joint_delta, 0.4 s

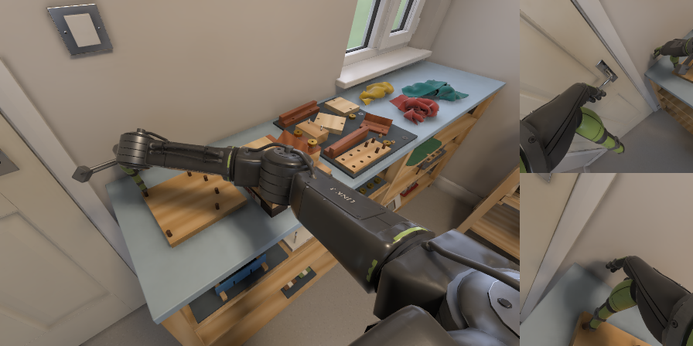R joints 75 3 -77 60 30 -56 55, 678 62 66, 27 5 -96, 94 21 27, 96, tips 14 -16 120, 24 106 124, 7 106 125, -10 40 66, -21 39 59. L joints 109 64 -72 102 83 -93 36, 479 329 318, 0 0 -100, -100 0 0, 96, tips 15 12 123, 21 -106 124, 4 -106 125, -13 -107 122, -28 -104 102. Torso joints 339. Base. Camera 95 -35 513, 65 -33 -69, -45 -89 0

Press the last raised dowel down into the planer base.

R481501491497469519522500t505500501m500500500r500500500l500500500 L500499500498500500499500 B500500500
